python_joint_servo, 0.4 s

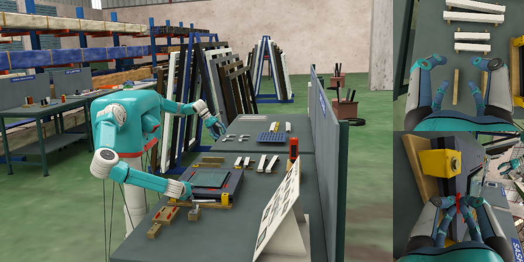R joints 19 68 -45 90 141 -57 -58, 377 -291 65, 6 90 -43, 73 26 64, 10, tips 0 -13 123, 10 0 122, 0 10 123, -13 0 121. L joints 22 67 -23 132 -135 81 9, 441 338 177, 58 -1 -81, 57 -70 42, 60, tips 0 37 123, 37 0 123, 0 -36 123, -37 0 123. Torso joints 537. Base. Camera 772 -1847 712, -21 95 -22, 98 20 -5
right.servo_j([0.325, 1.179, -0.778, 1.577, 2.469, -1.002, -1.020])
right.gripper.move(0.010)
right.move_thumb(0.000, -0.013, 0.123)
right.move_index(0.010, 0.000, 0.122)
right.move_middle(0.000, 0.010, 0.123)
right.move_ring(-0.013, 0.000, 0.121)
left.servo_j([0.379, 1.163, -0.402, 2.301, -2.355, 1.415, 0.160])
left.gripper.move(0.060)
left.move_thumb(0.000, 0.037, 0.123)
left.move_index(0.037, 0.000, 0.123)
left.move_middle(0.000, -0.036, 0.123)
left.move_ring(-0.037, 0.000, 0.123)
torso.move(0.537)
base.move(0.000, 0.000, 0.000)

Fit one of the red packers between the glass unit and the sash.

right.servo_j([0.324, 1.184, -0.775, 1.586, 2.472, -0.999, -1.013])
right.gripper.move(0.000)
right.move_thumb(0.000, -0.008, 0.121)
right.move_index(0.006, 0.000, 0.120)
right.move_middle(0.000, 0.005, 0.119)
right.move_ring(-0.011, 0.000, 0.120)
left.servo_j([0.378, 1.163, -0.402, 2.301, -2.355, 1.414, 0.160])
left.move_middle(0.000, -0.037, 0.123)
